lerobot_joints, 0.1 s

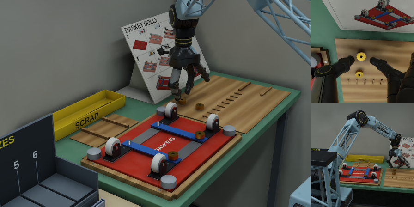R joints 5 55 -26 73 23 56 49, 830 -291 52, 0 -3 -100, 11 -99 3, 41, tips 0 -33 176, 30 125 157, 0 31 178, -30 124 157. Torso joints 468. Base. Camera -117 961 695, 60 -69 -40, -76 -66 1
{"j1.pos": 5.3, "j2.pos": 54.8, "j3.pos": -26.3, "j4.pos": 73.5, "j5.pos": 23.5, "j6.pos": 56.4, "j7.pos": 49.1, "grip.pos": 27, "thumb_x.pos": 0.0, "thumb_y.pos": -33.2, "thumb_z.pos": 175.6, "index_x.pos": 30.3, "index_y.pos": 124.7, "index_z.pos": 156.8, "middle_x.pos": 0.0, "middle_y.pos": 30.9, "middle_z.pos": 177.7, "ring_x.pos": -30.3, "ring_y.pos": 124.4, "ring_z.pos": 156.9, "t1.pos": 468.4, "forward.pos": 0.0, "left.pos": 0.0, "turn_left.pos": 0.0}

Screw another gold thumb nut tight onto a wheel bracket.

{"j1.pos": 5.2, "j2.pos": 55.0, "j3.pos": -26.3, "j4.pos": 73.6, "j5.pos": 23.5, "j6.pos": 56.1, "j7.pos": 49.1, "grip.pos": 27, "thumb_x.pos": 0.0, "thumb_y.pos": -33.6, "thumb_z.pos": 175.5, "index_x.pos": 30.3, "index_y.pos": 124.7, "index_z.pos": 156.7, "middle_x.pos": 0.0, "middle_y.pos": 31.6, "middle_z.pos": 177.6, "ring_x.pos": -30.3, "ring_y.pos": 123.6, "ring_z.pos": 157.6, "t1.pos": 468.3, "forward.pos": 0.1, "left.pos": 0.0, "turn_left.pos": 0.0}
